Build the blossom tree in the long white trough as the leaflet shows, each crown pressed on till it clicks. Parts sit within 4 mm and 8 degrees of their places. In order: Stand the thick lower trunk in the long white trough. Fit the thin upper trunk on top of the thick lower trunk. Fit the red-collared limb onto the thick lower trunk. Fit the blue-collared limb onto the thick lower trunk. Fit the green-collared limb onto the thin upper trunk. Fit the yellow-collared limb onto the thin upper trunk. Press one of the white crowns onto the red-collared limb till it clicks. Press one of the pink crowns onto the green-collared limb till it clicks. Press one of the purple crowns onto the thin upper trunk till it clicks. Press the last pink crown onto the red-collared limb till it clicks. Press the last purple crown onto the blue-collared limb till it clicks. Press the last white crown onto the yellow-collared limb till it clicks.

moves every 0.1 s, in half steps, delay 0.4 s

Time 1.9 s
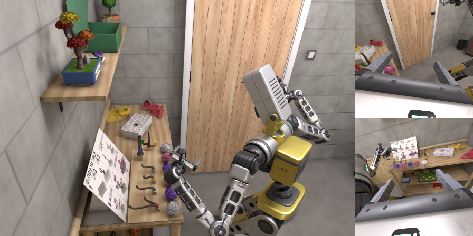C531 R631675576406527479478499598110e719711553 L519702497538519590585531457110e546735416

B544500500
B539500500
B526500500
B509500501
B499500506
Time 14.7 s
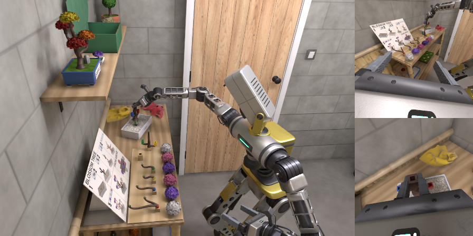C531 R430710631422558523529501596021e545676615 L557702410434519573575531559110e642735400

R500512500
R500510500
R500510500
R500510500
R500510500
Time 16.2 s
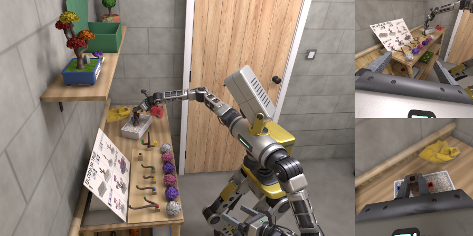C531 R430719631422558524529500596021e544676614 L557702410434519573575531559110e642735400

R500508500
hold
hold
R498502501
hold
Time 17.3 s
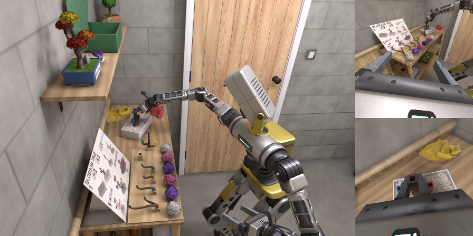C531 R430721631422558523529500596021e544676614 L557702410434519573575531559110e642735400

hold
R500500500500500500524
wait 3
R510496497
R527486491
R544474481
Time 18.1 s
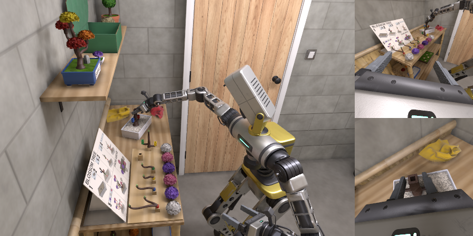C531 R430721631422558523529500596045e544676614 L557702410434519573575531559110e642735400

R555464472500498500500
R558460453500492500500
R557464431500484500500
R554474412502478499500
R553482401501474497500e531530500
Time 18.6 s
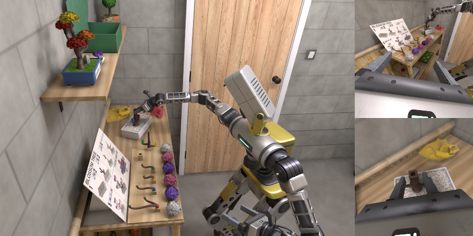C531 R437717628422558523529501596045e553691618 L557702410434519573575531559110e642735400

R552490396501472497506e528524500
R552498396499470498500e527524498
R552510396499472498500
R552524399499476498500
R550540407499482498500
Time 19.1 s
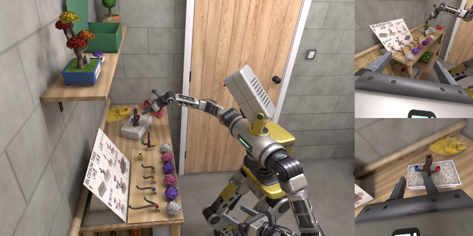C531 R452709607419558510512500599045e563703618 L557702410434519573575531559110e642735400

R546554417499488498500
R537554434499492498500e521514497
R524542455
R513526476
R506510490500500500500
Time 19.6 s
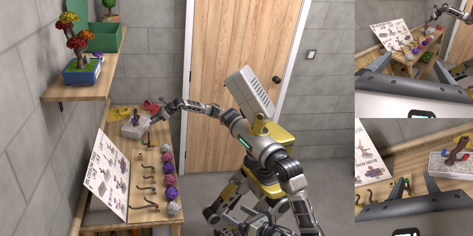C531 R465715582419559493492500600051e570711616 L557702410434519573575531559110e642735400

R501502497
hold
hold
hold
hold
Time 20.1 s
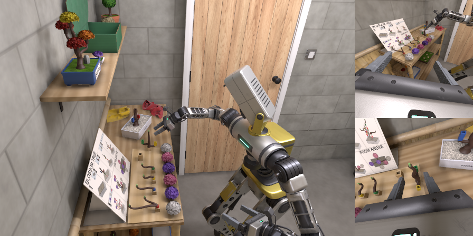C531 R470723573420559491490500599051e572712616 L557702410434519573575531559110e642735400

hold
R483512499
R464524498
R457530498
R460530496
R465526495
R470522497
R485512498
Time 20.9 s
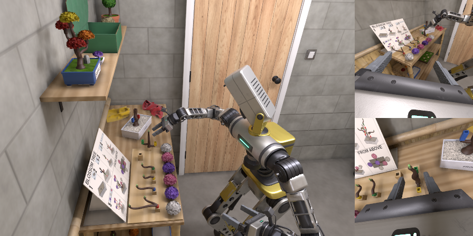C531 R465726573420559491489500599051e567710616 L557702410434519573575531559110e642735400

hold
R500500500
R500500500502500499460
R500500500502500499460
R500500500500500500460
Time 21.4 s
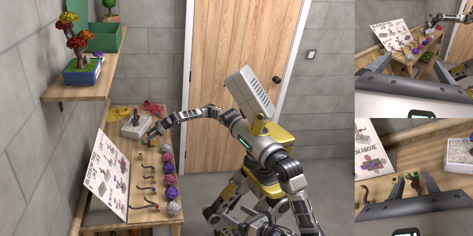C531 R458731572420559491489500599051e562708616 L557702410434519573575531559110e642735400

R500500500500500500486
hold
R500500500500500500500
hold
hold
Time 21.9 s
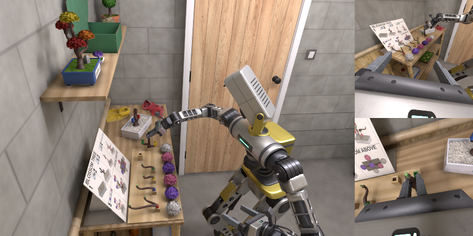C531 R458731572420559492489500599013e562707616 L557702410434519573575531559110e642735400

R500480500e498488504
R499458503e494480506
R496440509500502500500
R491432520500504500500
R479426543501508502500
R468426563501512502500
R464426575500516500500
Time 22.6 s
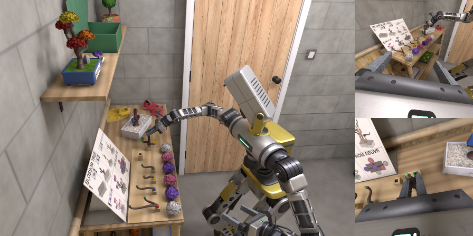C531 R457722573420559492490500600013e561704617 L557702410434519573575531559110e642735400

R461428579500516500500
R460432582500516500500
R460436585500518500500
R459440587502518499500
R459442587503518501500
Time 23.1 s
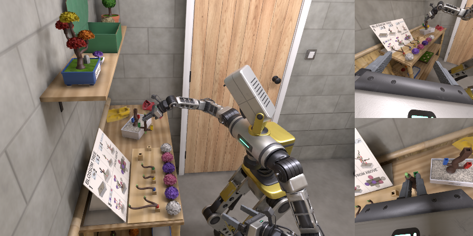C531 R450704589419559501501500600013e555697617 L557702410434519573575531559110e642735400

R457448588501518502500
R455454592500518500500
R454466595500518500500
R457478588501518502500
R473502560501514502500
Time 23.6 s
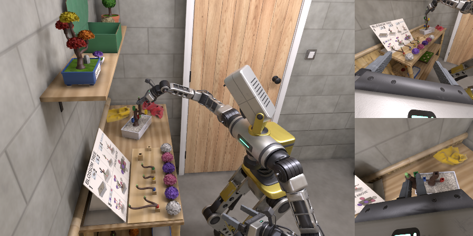C531 R437687615421559515518500598013e548681617 L557702410434519573575531559110e642735400

R489524528
R496524509
R498512501
hold
hold
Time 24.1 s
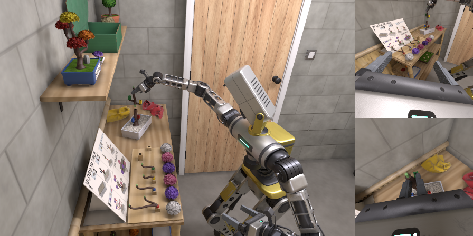C531 R430685631423559524529500596013e543667613 L557702410434519573575531559110e642735400

hold
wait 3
R502502499497500499500
R502504499
R502508499
R500510500
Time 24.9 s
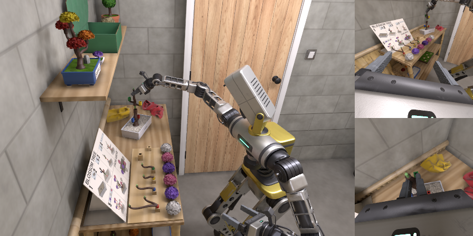C531 R430687631423559524529500596013e543668613 L557702410434519573575531559110e642735400

R500510500
R501512502
R500512500
R500512500
R500512500
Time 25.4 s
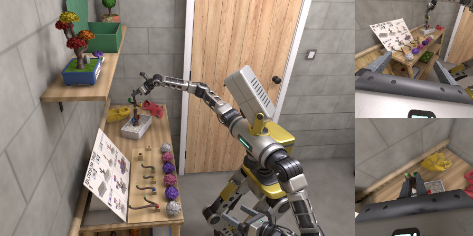C531 R430689631423560523529501596013e543669613 L557702410434519573575531559110e642735400

R501512502
R500510500
R500510500
R500510500
R500512500
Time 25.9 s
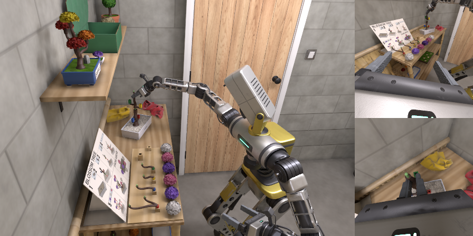C531 R430692631423560523529501596013e543670613 L557702410434519573575531559110e642735400

R500512500
R500510500
hold
hold
R498502501500500500500
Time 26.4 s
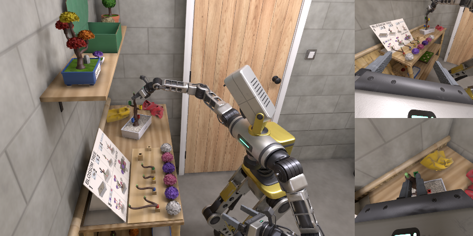C531 R430694631423559523529501596013e544671614 L557702410434519573575531559110e642735400

hold
hold
hold
R500500500
hold
hold
hold
R500500500500500500531
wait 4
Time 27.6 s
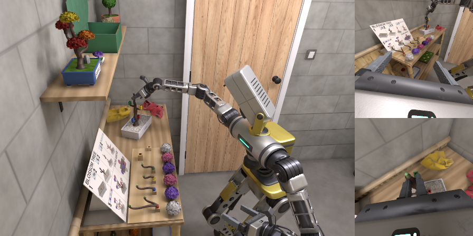C531 R430694631423559523529501596013e544671614 L557702410434519573575531559110e642735400

R511494498
R530486491
R546476484499500498500
R556468476
R558482461499502494500
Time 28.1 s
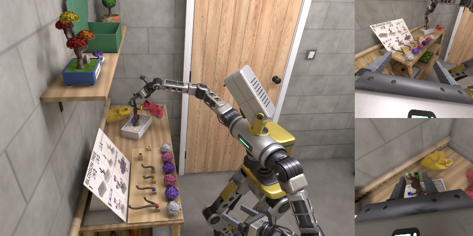C531 R431694630423559523529500596044e544672614 L557702410434519573575531559110e642735400

R559508439496504489500
R556530422495504484500
R555542416494504482500
R553546413493506481500
R554546412493506481500
